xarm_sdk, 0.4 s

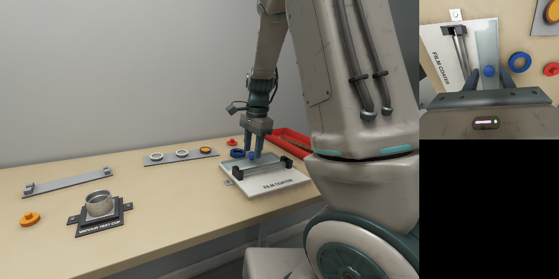R 104 -426 57, 0 0 -100, 40 -92 0, 47. Base. Camera 251 164 339, -1 -92 -38, -100 0 2
arm.set_servo_cartesian([104.1, -425.8, 57.1, 180.0, -0.2, 23.7])
arm.set_gripper_position(364)
base.move(0.0, 0.0, 0.0)

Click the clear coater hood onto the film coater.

arm.set_servo_cartesian([104.0, -424.5, 39.0, 179.9, -0.2, 23.6])
base.move(-0.1, 0.0, 0.0)
